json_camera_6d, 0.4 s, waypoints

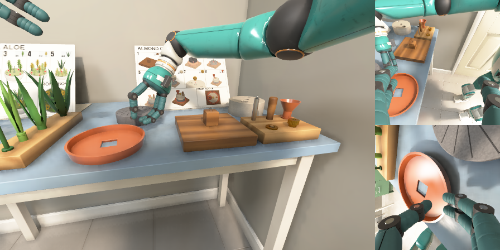R -134 -23 453, -45 89 -6, 59 35 73, 17, tips 0 -17 145, 12 16 146, -12 16 146. L -203 -129 166, 78 46 42, 29 32 -90, 126, tips 0 75 145, 12 -74 147, -12 -74 147. Base. Head -31 22. Camera 1004, 0 -93 -37
{"right": {"position": [-0.134, -0.023, 0.453], "rotation": [-0.671, -0.289, 0.683, 0.591, 0.347, 0.728], "gripper": 0.017, "thumb": [0.000, -0.017, 0.145], "index": [0.012, 0.016, 0.146], "middle": [-0.012, 0.016, 0.146]}, "left": {"position": [-0.203, -0.129, 0.166], "rotation": [0.547, -0.829, -0.119, 0.293, 0.322, -0.900], "gripper": 0.126, "thumb": [0.000, 0.075, 0.145], "index": [0.012, -0.074, 0.147], "middle": [-0.012, -0.074, 0.147]}, "base": [0.000, 0.000, 0.000], "head": [-0.540, 0.382]}

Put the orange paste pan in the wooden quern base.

{"right": {"position": [-0.134, 0.001, 0.465], "rotation": [-0.671, -0.281, 0.686, 0.596, 0.345, 0.725], "gripper": 0.017, "thumb": [0.000, -0.018, 0.145], "index": [0.012, 0.016, 0.146], "middle": [-0.012, 0.017, 0.146]}, "left": {"position": [-0.203, -0.129, 0.166], "rotation": [0.546, -0.829, -0.118, 0.294, 0.322, -0.900], "gripper": 0.126, "thumb": [0.000, 0.075, 0.145], "index": [0.012, -0.074, 0.147], "middle": [-0.012, -0.074, 0.147]}, "base": [0.000, 0.000, 0.000], "head": [-0.540, 0.382]}
